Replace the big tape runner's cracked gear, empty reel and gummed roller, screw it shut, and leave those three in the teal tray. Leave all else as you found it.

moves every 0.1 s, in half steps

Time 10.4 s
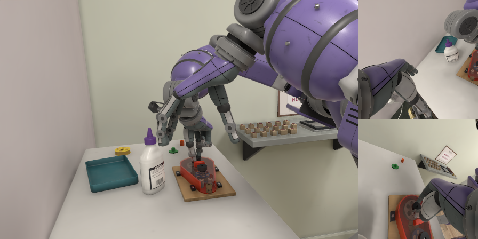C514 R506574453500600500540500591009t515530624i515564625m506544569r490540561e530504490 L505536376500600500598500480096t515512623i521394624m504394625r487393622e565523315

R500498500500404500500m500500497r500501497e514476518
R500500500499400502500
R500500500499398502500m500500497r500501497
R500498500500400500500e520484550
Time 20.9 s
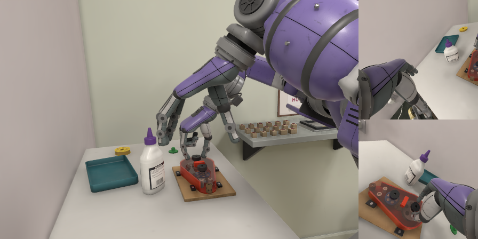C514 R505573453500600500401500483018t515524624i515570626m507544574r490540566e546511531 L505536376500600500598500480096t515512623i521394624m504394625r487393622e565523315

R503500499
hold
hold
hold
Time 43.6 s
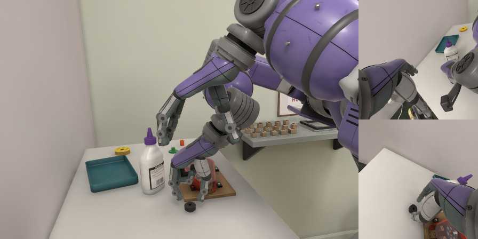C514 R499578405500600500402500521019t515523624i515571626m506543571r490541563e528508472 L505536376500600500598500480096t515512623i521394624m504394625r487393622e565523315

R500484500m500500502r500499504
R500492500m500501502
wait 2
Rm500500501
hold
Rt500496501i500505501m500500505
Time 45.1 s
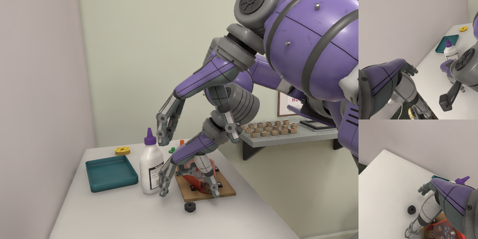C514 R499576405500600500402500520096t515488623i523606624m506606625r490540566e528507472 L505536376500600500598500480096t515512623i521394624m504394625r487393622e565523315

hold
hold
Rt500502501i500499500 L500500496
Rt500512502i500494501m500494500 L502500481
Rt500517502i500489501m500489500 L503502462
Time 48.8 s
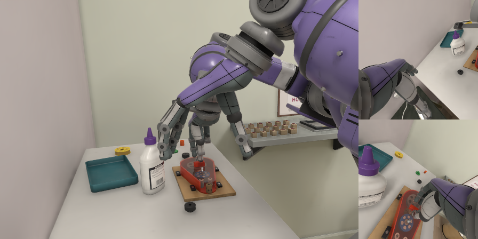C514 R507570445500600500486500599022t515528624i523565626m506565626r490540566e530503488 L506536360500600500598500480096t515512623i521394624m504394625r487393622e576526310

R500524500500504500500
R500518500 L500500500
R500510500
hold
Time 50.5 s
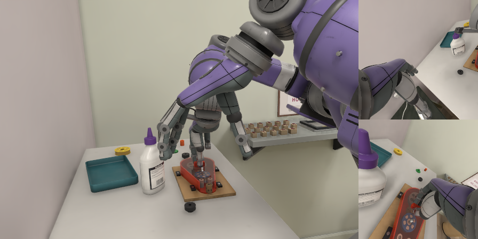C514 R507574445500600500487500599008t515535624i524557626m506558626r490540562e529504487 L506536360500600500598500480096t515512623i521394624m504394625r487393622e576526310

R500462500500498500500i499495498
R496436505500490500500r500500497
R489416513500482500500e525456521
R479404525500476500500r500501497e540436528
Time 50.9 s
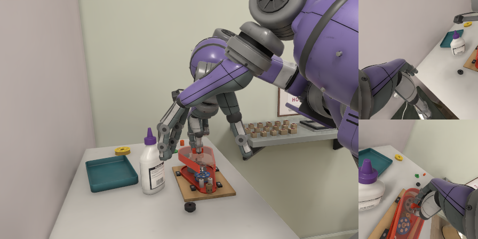C514 R506562446500600500481500598008t515534624i524557625m506557625r490540559e532498490 L506536360500600500598500480096t515512623i521394624m504394625r487393622e576526310

R468408538500474500500e542442536
R458424551500474500500e535466548
R446440565500474500500r500501499e526486557
R437464574502474501500
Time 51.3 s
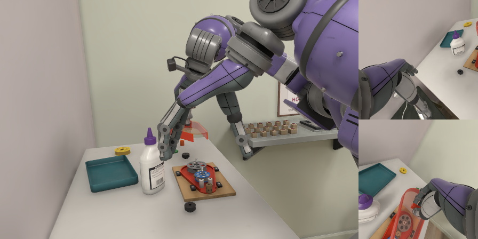C514 R498546456501600500463501593008t515534624i524557625m506557625r490542557e540490499 L506536360500600500598500480096t515512623i521394624m504394625r487393622e576526310

R432486580502474501500
R434514577500474500500r500501499
R437534574499474502500
R443554568499474502500
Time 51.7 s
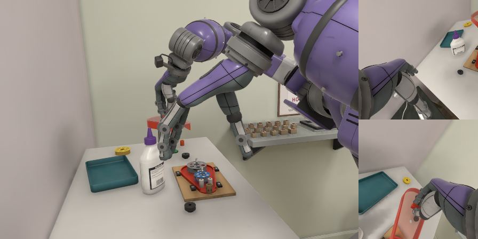C514 R484546472501600500447500585008t515534624i524557625m506557625r490543556e542495512 L506536360500600500598500480096t515512623i521394624m504394625r487393622e576526310

R448568561501472503500
R457584552502472501500
R465592541500472500500
R475592528500474500500
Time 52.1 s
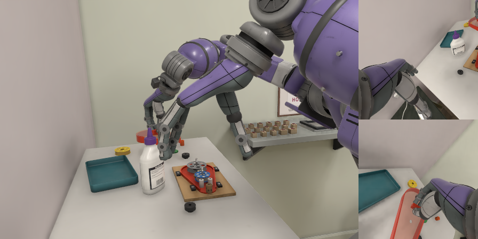C514 R475562483501600500431500573008t515534624i524557625m506557625r490543555e542505521 L506536360500600500598500480096t515512623i521394624m504394625r487393622e576526310

R485586517499474502500
R494568508499480502500
R496544503499488502500
R500528500500494500500
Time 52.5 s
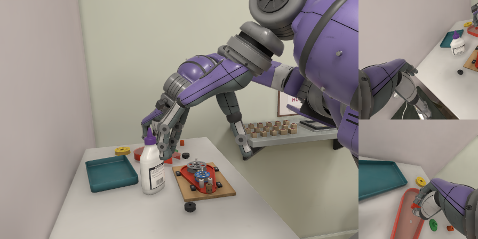C514 R473576485500600500422500562008t515534624i524557625m506557625r490543555e542512526 L506536360500600500598500480096t515512623i521394624m504394625r487393622e576526310

R500516500
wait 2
R500500500
hold
Rt500506499i499497499m500497499
R500500500500498500500t500502500i500499500m500499500
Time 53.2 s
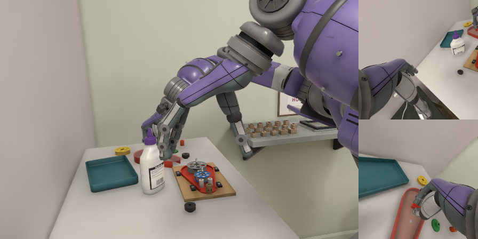C514 R473578486500600500421500562008t515534624i524557625m506557625r490543555e541513526 L506536360500600500598500480096t515512623i521394624m504394625r487393622e576526310

Rt500499500i500501500m500501500
Ri500501500m500501500
Rt500498500i500502500m500502500
R500502500500502500500t500498500i500503500m500503500
R500498500t500494500i500507500m500507500r500499502
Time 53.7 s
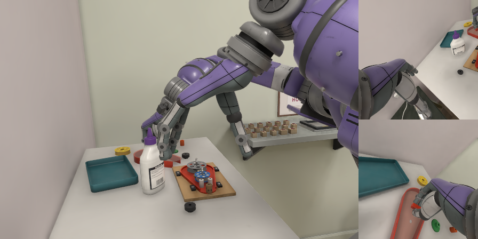C514 R473578486500600500421500561013t515532624i524559625m506560625r490543555e541513526 L506536360500600500598500480096t515512623i521394624m504394625r487393622e576526310

R500482500t500489500i500512500m500512500r500499505
R504464497500498500500t500485500i500516500m500516500r500497506
R521452479500492500500t500482500i500518500m500517500r500498506
R542450458500488500500t500483500i500517500m500517500r500499505
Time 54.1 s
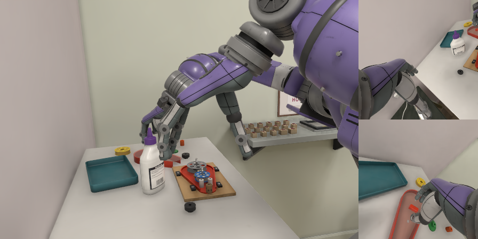C514 R474572484500600500420500560047t515516624i524577625m506578625r490540562e543511526 L506536360500600500598500480096t515512623i521394624m504394625r487393622e576526310

R560462440500484500500t500489500m500511500r500500504
R569478431500482500500t500495500
R573492427500482500500e499476484
R573500427498484499500e493478477
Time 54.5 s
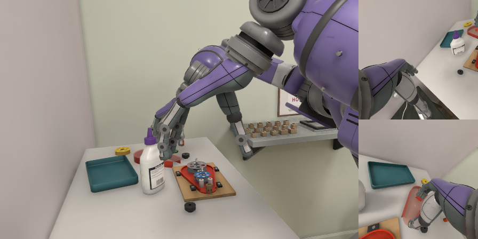C514 R487567471499600500413499550068t515505624i524588625m506588625r490540566e544506525 L506536360500600500598500480096t515512623i521394624m504394625r487393622e576525310

R576512426499484497500e487484472
R573522429501482498500e481492466
R563536439501482498500e478500467
R547546454498484499500
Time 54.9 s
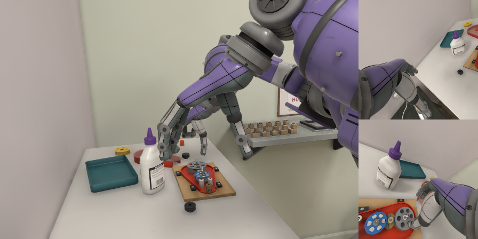C514 R502571456499600501408499539068t515505624i524588625m506588625r490540566e540504518 L506536360500600500598500480096t515512623i521394624m504394625r487393622e576526310

R526544475498490499500
R512538490
R501524498
R500516500
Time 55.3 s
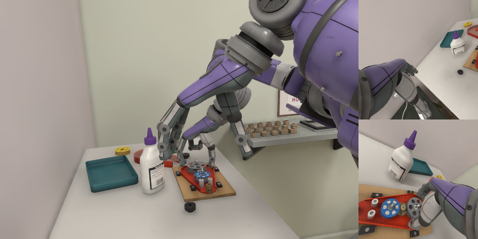C514 R506579453500600500406500535068t515505624i524588625m506588625r490540566e537507516 L506536360500600500598500480096t515512623i521394624m504394625r487393622e576526310

R500508500
hold
hold
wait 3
R499500502
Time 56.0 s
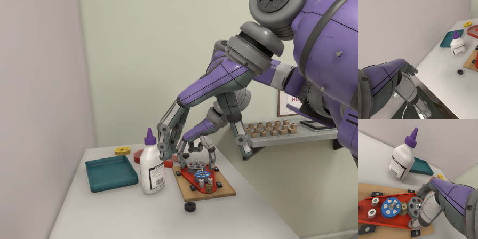C514 R506580453500600500406500535068t515505624i524588625m506588625r490540566e537508516 L506536360500600500598500480096t515512623i521394624m504394625r487393622e576526310

hold
R499500502
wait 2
Rt500504500i500497500m500497500
Rt500506500i500495500m500495500
Rt500506500i500495500m500495500
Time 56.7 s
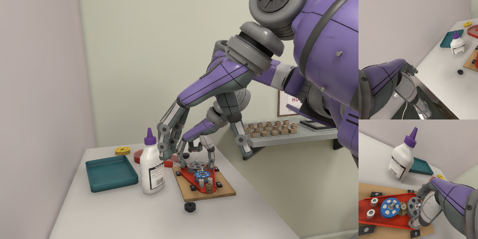C514 R506580453500600500406500535062t515508624i524585625m506586625r490540566e537508516 L506536360500600500598500480096t515512623i521394624m504394625r487393622e576526310

Rt500505500i500495500m500495500
Rt500504500i500495500m500495500
Rt500504500i500495500m500495500
Rt500504500i500495500m500495500
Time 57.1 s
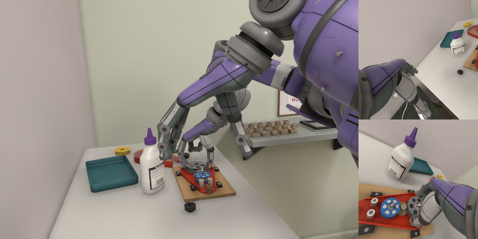C514 R506580453500600500406500535052t515513624i524579625m506580626r490540566e537508516 L506536360500600500598500480096t515512623i521394624m504394625r487393622e576526310

Rt500499500i500501500m500495500
Rt500503500i500499500m500499500
Rt501509499i500496499m500498499r500500498
Rt501515498i499493499m500496498r500500497
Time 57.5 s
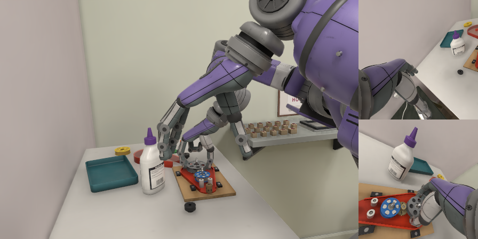C514 R506580453500600500406500535049t515514624i524578625m506578626r490540565e537508516 L506536360500600500598500480096t515512623i521394624m504394625r487393622e576526310

Rt501514498i499493499m500494498r500500497
R500496500t501514498i499492499m500492498r500500497
R500480500r500500497
R498460499r500500497
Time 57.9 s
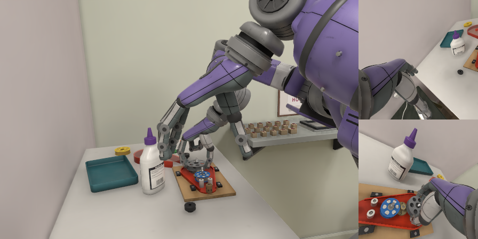C514 R506578453500600500406500534046t515516624i524577625m506576625r490540561e538507516 L506536360500600500598500480096t515512623i521394624m504394625r487393622e576526310

R488442501500502500500m500493499r500500497
R473432505500506500500
R441444511500510500500r500501498e511476496
R412464517500514500500
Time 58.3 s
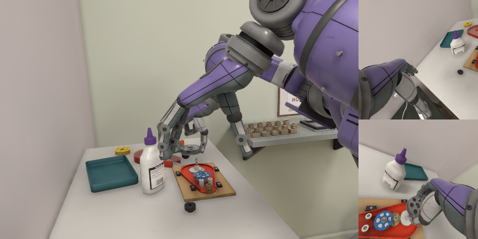C514 R500566454500600500408500538046t515516624i524577625m506576625r490540558e540502517 L506536360500600500598500480096t515512623i521394624m504394625r487393622e576526310

R395484520500516500500
R394498522500518500500t500514498r500501499
R389504522502518501500
R390510520502518501500
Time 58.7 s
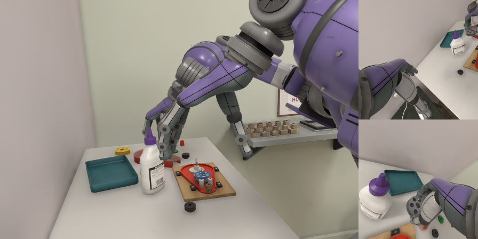C514 R478564459501600500413501549046t515516624i524577625m506576625r490542557e536505512 L506536360500600500598500480096t515512623i521394624m504394625r487393622e576526310

R393516519499518502500r500501499
R392520521499518502500
R395528520501516503500
R400536518501516503500
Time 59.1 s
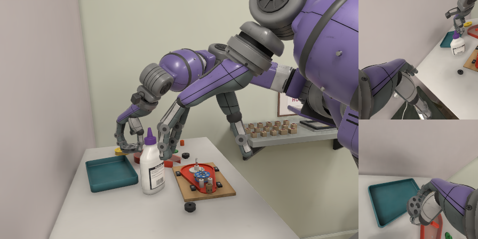C514 R456568463501600500420501560046t515516624i524577625m506576625r490543556e529511501 L506536360500600500598500480096t515512623i521394624m504394625r487393622e576526310

R417550515501516503500
R438560512501512503500
R466558506501506503500
R488548503
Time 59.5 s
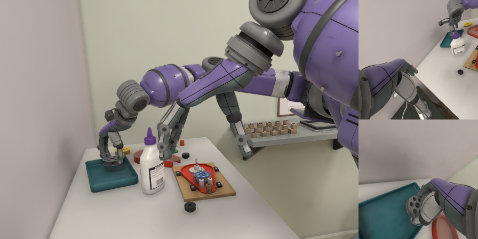C514 R443578465501600500425501566045t514517624i524577625m506575625r490543556e524521491 L506536360500600500598500480096t515512623i521394624m504394625r487393622e576526310

R498530499
R501518498
R501510498
hold
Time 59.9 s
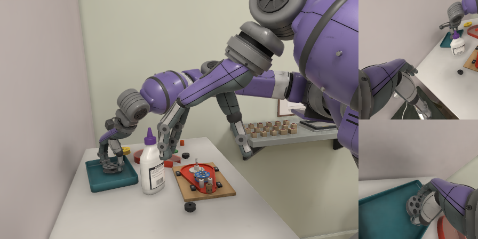C514 R443583465500600500425500566045t514517624i524577625m506575625r490543556e524524491 L506536360500600500598500480096t515512623i521394624m504394625r487393622e576526310

R500500500
hold
Rt501510499i500494500m500496499
Rt500503500i500498500m500498500
R500500500500498500500t500499500i500501500m500501500
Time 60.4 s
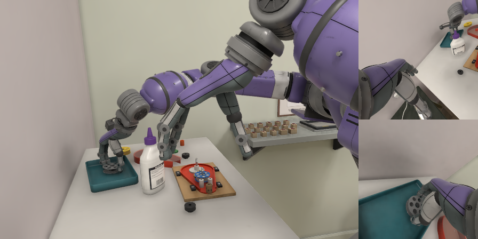C514 R443583465500600500425500566045t514516624i524577625m506575625r490543556e524524491 L506536360500600500598500480096t515512623i521394624m504394625r487393622e576526310

R500500500500500500500t500499500i500501500
Rt500499500i500502500m500502500
Rt500498500i500502500m500503500
R500498500t500494500i500506500m500508500r500499502
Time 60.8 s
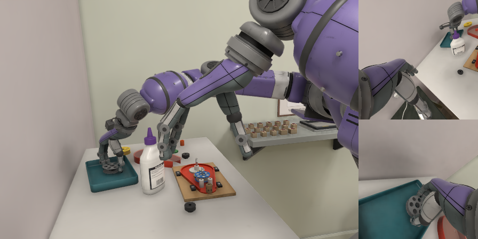C514 R443583465500600500425500566050t514514624i524580625m506578625r490543556e524524491 L506536360500600500598500480096t515512623i521394624m504394625r487393622e576526310

R500480500t501492500i500508500m500510500r500499505
R505460503t501494500i500505500m500507500r500499505
R534450512500494500500r500499506e518452545
R568452520500486500500r500499505
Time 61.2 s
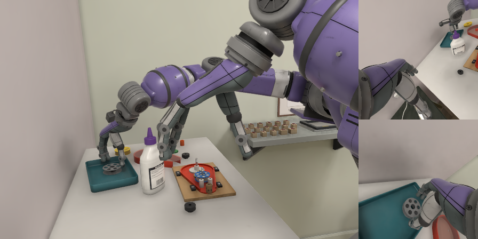C514 R445577466500600500424499565065t515507624i524586625m506587625r490541562e526519494 L506536360500600500598500480096t515512623i521394624m504394625r487393622e576526310

R596458513500482500500r500499504
R606468496498480499500
R610478480499480497500
R608486470501480498500
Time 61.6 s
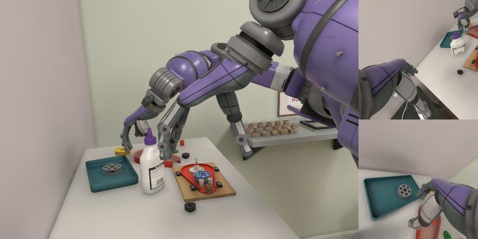C514 R465570466499600500416499554065t515506624i524586625m506587625r490540565e534509511 L506536360500600500598500480096t515512623i521394624m504394625r487393622e576526310

R610490462501480498500
R609494455499480497500
R604500451499480497500e513480506
R601506443501480498500e505478494
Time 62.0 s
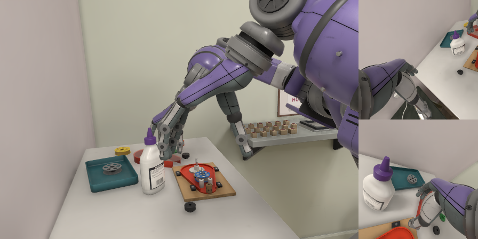C514 R487568458499600500409499542065t515506624i524586625m506587625r490540566e538505516 L506536360500600500598500480096t515512623i521394624m504394625r487393622e576526310

R598510436501480498500e496480476
R590516428499480497500e486488460
R570526425499480497500e477496447
R549536426501480498500
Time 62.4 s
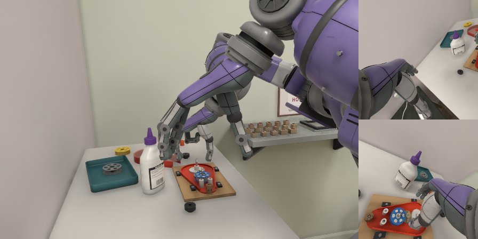C514 R505571444499600500404499529065t515506624i524586625m506587625r490540566e536502509 L506536360500600500598500480096t515512623i521394624m504394625r487393622e576526310

R526538446501486498500
R509536473499492497500
R501528494498498499500
R501518498
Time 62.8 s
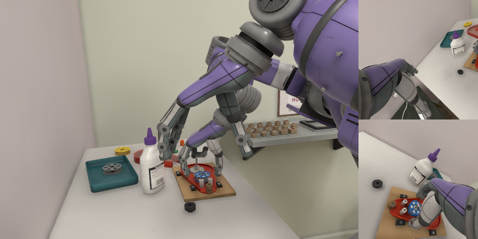C514 R508578436500600500402500522065t515506624i524586625m506587625r490540566e532505502 L506536360500600500598500480096t515512623i521394624m504394625r487393622e576526310

R500510500
hold
hold
hold
Rt500506500i500495500m500495500
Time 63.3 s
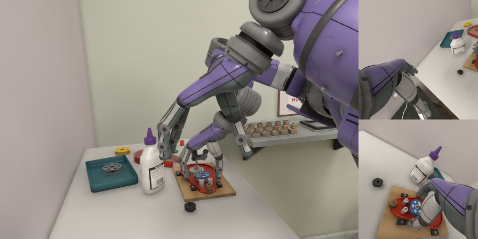C514 R508580436500600500402500522065t515506624i524586625m506587625r490540566e532506502 L506536360500600500598500480096t515512623i521394624m504394625r487393622e576526310

hold
Rt500506500i500495500m500495500
Rt500505500i500495500m500495500
Rt500504500i500495500m500495500
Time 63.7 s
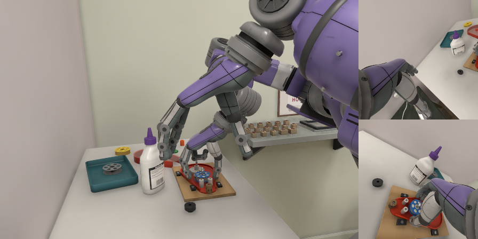C514 R508580436500600500402500522052t515513624i524580625m506581625r490540566e532506502 L506536360500600500598500480096t515512623i521394624m504394625r487393622e576526310

Rt500504500i500495500m500495500
Rt500504500i500495500m500495500
Rt500504500i500495500m500495500
Rt500503500i500495500m500495500
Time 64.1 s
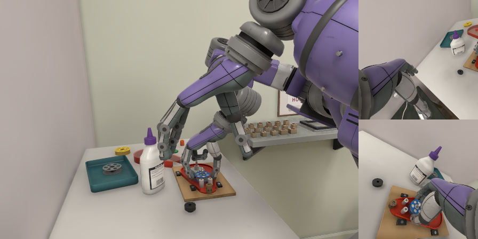C514 R508580436500600500402500522041t515518624i524573625m506574625r490540566e532506502 L506536360500600500598500480096t515512623i521394624m504394625r487393622e576526310

Rt500504500i500495500m500495500
Ri500495500m500495500
Rt500499500i499500500m500498500
Rt500505499i499497499m500498499
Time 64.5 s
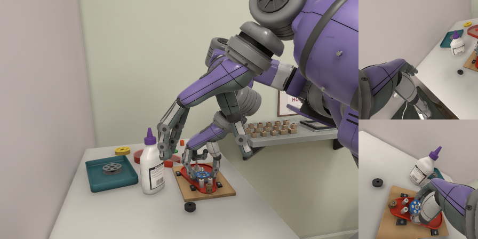C514 R508580436500600500402500522037t515519624i524570626m506570626r490540566e532506502 L506536360500600500598500480096t515512623i521394624m504394625r487393622e576526310

Rt501512498i499495498m500496498r500500498
Rt501511498i500495499r500500497
Rt501511499m500496499r500500497
R500488500r500500497
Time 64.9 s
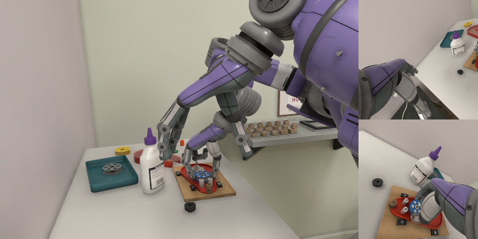C514 R508580436500600500402500522035t515520624i524570625m506570625r490540563e532506502 L506536360500600500598500480096t515512623i521394624m504394625r487393622e576526310

R500470500i499494499r500500497
R502450496r500500497
R504432487500504500500
R509440464500508500500r500501497
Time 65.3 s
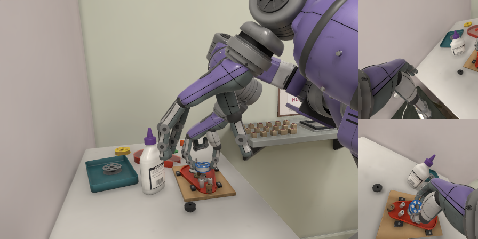C514 R509570435500600500403500523035t515520625i524570625m507570625r490540559e534501502 L506536361500600500598500480096t515512623i521394624m504394625r487393622e576526310

R514470429501514498500e494472417
R520506405501516498500
R521532397500518500500t501511498m500494498r500501499
R520550409500518500500t501513497i499493498
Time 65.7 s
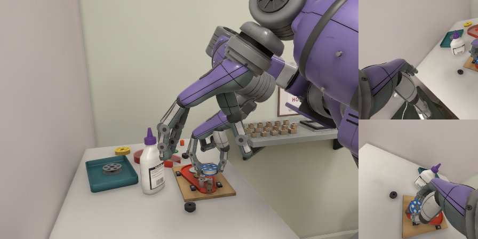C514 R512568421500600500405500532035t515520625i524570625m507570625r490541557e531499482 L506536360500600500598500480096t515512623i521394624m504394625r487393622e576526310

R517562428500518500500t501514497i499492498m499493498r499501499e482550404
R511560450499516502500r499501499e478568436
R507550472499512502500e479568465
R503536490m500494498e483556489
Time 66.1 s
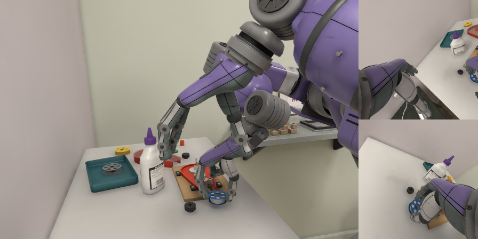C514 R515581407500600500410500544034t515521624i524570625m506569625r489543556e527511467 L506536360500600500598500480096t515512623i521394624m504394625r487393622e576526310

R501522498e488538501
R500512500e493526501
hold
hold
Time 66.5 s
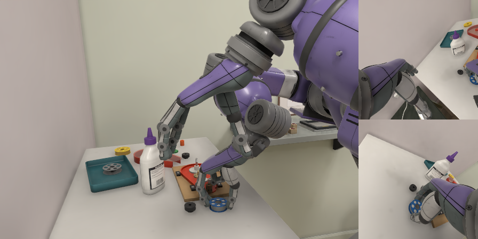C514 R515584407500600500410500544034t515521624i524570625m506569625r489543556e526517467 L506536360500600500598500480096t515512623i521394624m504394625r487393622e576526310

hold
Rt500507499i500496499m500497499
Rt499500500i500499500m500499500e496516505
Rt500499500i500501500m500501500
Rt500499500i500502500m500502500e495518506
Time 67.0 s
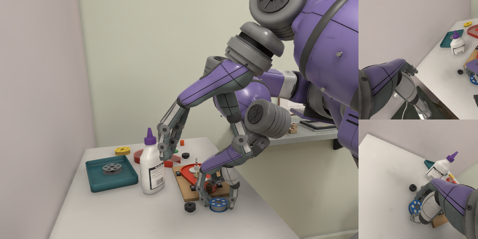C514 R515584407500600500410500544037t515519624i524570625m506570625r489543556e525519467 L506536360500600500598500480096t515512623i521394624m504394625r487393622e576526310

R500500500500502500500t500499500i500503500m500503500
R500500500t500498500i500503500m500503500
R500490500t500495500i500506500m500507500r500499504
R500478500t500497500r500499505
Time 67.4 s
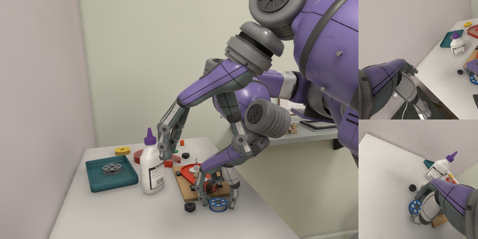C514 R515583407500600500411500545044t515516624i524575625m506575625r489543557e525520468 L506536360500600500598500480096t515512623i521394624m504394625r487393622e576525310

R500470500r501499505
R500468500i499502500r501499505
R500472500r500499505
R500482500r500499504
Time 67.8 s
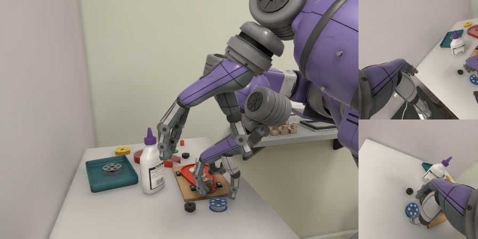C514 R515577407500600500411500545049t515515624i523579625m506579625r490541564e526516468 L506536360500600500598500480096t515512623i521394624m504394625r487393622e576525310

R500492500
hold
hold
R495492520500496500500t500506500i500495500m500494500e502482523
